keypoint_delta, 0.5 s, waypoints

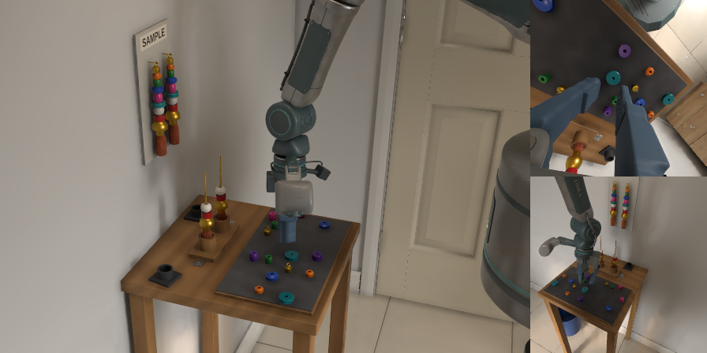R 54 739 1184, -1 99 -12, 2 -12 -99, 30. Base. Camera 1609, 0 45 89, 100 -1 0

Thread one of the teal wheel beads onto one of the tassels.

R510522499500500497500499497 B500500500
